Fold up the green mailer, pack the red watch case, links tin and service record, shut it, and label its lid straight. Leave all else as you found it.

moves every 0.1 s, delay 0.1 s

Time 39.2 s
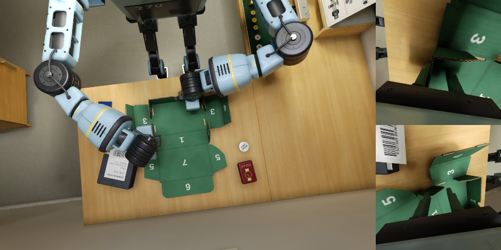C583 R466717272496597524487476596040e406660302 L504737304500600498514498401039e573655325

R497506522494500499500e474495504
R497509522494501499500
R497511520494501499500
R497513519494500499500
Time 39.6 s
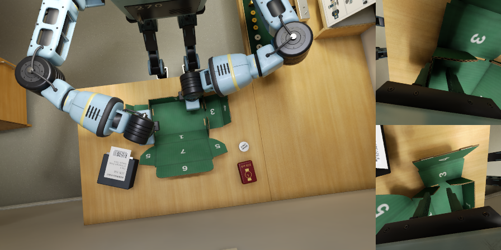C583 R465718281498599512487488598040e396658304 L504737304500600498514498401039e573655325

R497513520495500499500
R497513517497500500500
R498512510
R499511504
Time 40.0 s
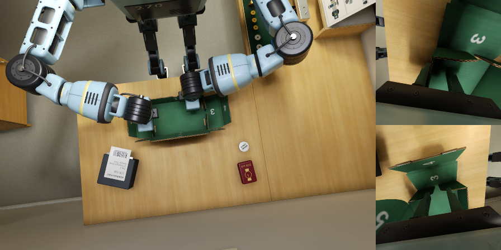C583 R464721287499600507486493599039e391659305 L504737304500600498514498401039e573655325

R499513501
R500515500
R499516500
R499516500
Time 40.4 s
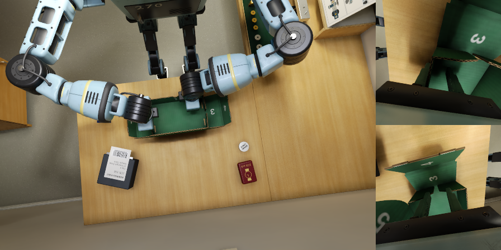C583 R464722287499600508486492599038e391659305 L504737304500600498514498401039e573655325

hold
hold
L504489498
L507467498502502500500
R499516501 L507456498500507501500
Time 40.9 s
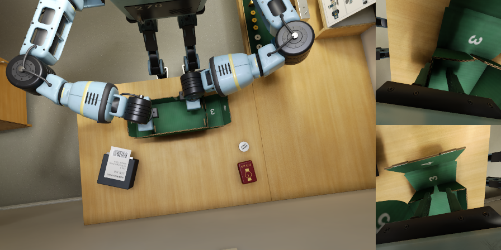C583 R464722287499600508486492599038e391659305 L506728304500600499512499401040e575651327

L506460499499512501500
L505467499499516501500
L505471498499518502500
L509475497498518502500
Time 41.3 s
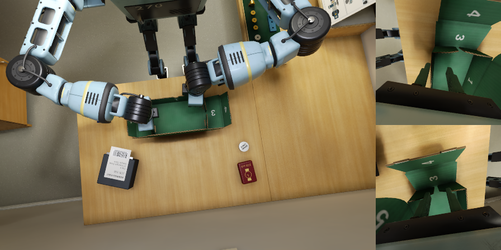C583 R464722287499600508486492599038e391659305 L508715304498600497491497400040e580644330

L515479497498519501500e515489512
L521486496498519501500
L525493495498519502500
L527497495498518502500
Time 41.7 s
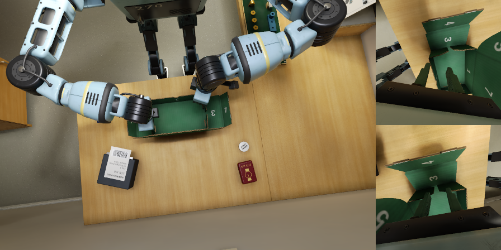C583 R465722287499600508486492599038e391659305 L516708303494600495464493407040e589642337

L529499494498519501500
L529499494497519501500
L528499494497518501500
L528500494498518501500
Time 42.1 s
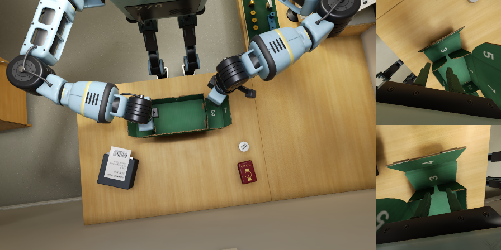C583 R465722287499600508486492599038e391659305 L528707301490599494440489421040e599646345

L529500494498519501500
L528500494498519501500e516504518
L528499494498519501500e514504517
L528499494497519501500e514504518
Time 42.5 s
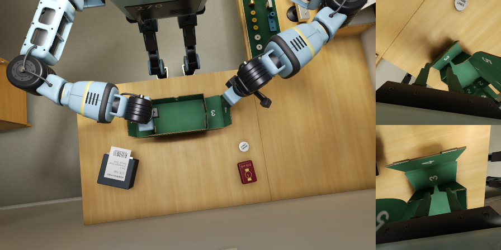C583 R465722287499600508486492599038e391659305 L541706299486599494420485442040e606648353

L528502494497519501500
L524509495498519501500
L519518496498519501500
L510524497498519501500
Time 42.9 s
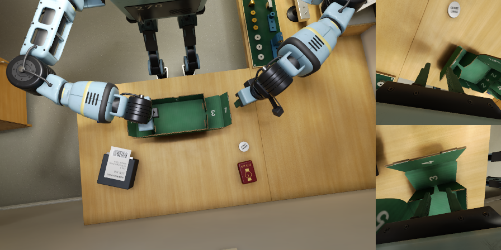C583 R465722287499600508486492599038e391659305 L551710298482598495407481467040e611652358

L503529498498517501500
L500538499498512501500
L500543500499507501500e499515497
L500530500
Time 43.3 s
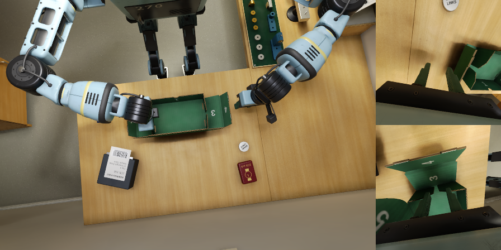C583 R465722287499600508486492599038e391659305 L552725298479598497403479486040e611659358

L499510499500501500500
hold
hold
hold
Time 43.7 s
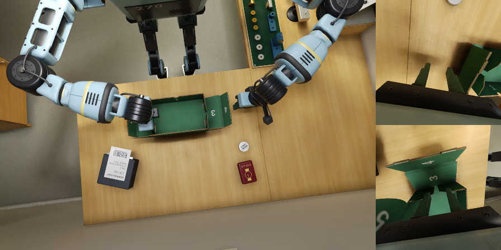C583 R465722287499600508486492599038e391659305 L552728298479598497403479487040e611659358

hold
L499501498
hold
hold
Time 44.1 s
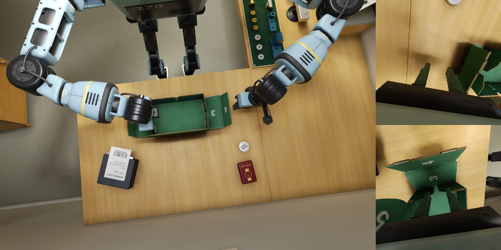C583 R465722287499600508486492599038e391659305 L552728298479598497403479487040e611659358

hold
L483501496499500507500
L467500494498500513500
L469498495498500513500
L479494496499500511500
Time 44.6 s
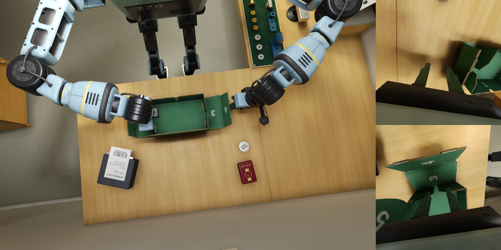C583 R465722287499600508486492599038e391659305 L543728297468595495406467488039e610662356

L484492496499500511500
L483492496498500511500
L476493495498500514500
L468492494498500517500e498509498
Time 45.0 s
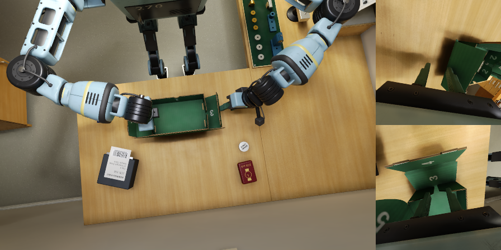C583 R465722287499600508486492599038e391659305 L535724296453588493413452489039e610665357

L465493493498500517500e496510495
L465493493498500515500e495512494
L469496494499500510500e493509491
L475498495499499504500e492502489
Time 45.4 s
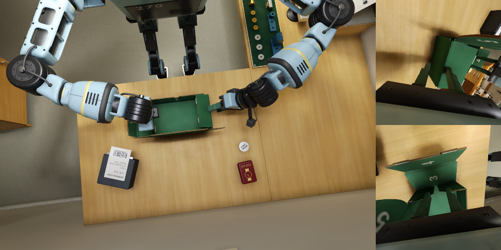C583 R465722287499600508487492599038e391659305 L521721294433574491427433490039e608669354

L484501495497497496500e493492489
L493503495495494489500
L498503494493493485500
L499503494493493484500
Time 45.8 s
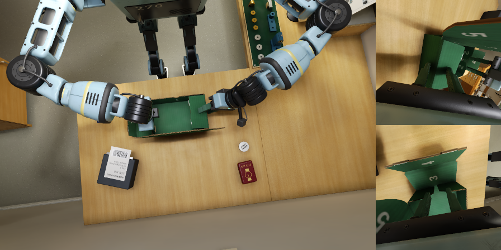C583 R465722287499600508487492599038e391659305 L515721292441579483422439489040e605663350

L499504494493494484500
L499504494493494485500
L500504494492494485500
L500504494492495484500
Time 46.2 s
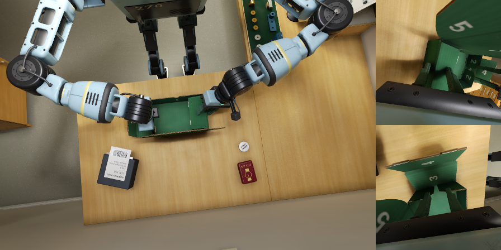C583 R465722287499600508487492599038e391659305 L515722290462587469410457488040e600657344

L500507494492496484500
L500509494491496484500
L500510494491497484500
L500511494491498484500
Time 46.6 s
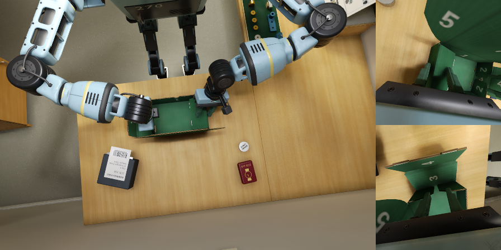C583 R465722287499600508487492599038e391659305 L515724288488588453403480487040e592655337

L501511495491498484500
L501511495491499485500e474499483
L501511494491499485500
L502510494492500485500
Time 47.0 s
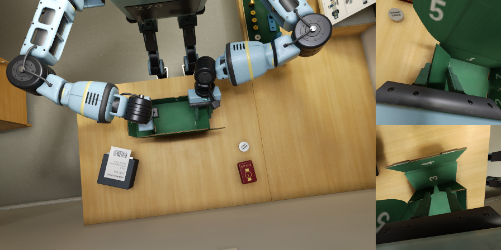C583 R465722287499600508487492599038e391659305 L516728286506581442401498487040e581655330

L501507496495500491500
hold
hold
hold
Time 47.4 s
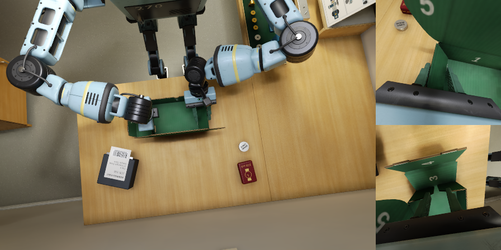C583 R465722287499600508487492599038e391659305 L516729285515576437401508486040e577656327

L503502499501500500469
L506503500
L506505500
L504506499
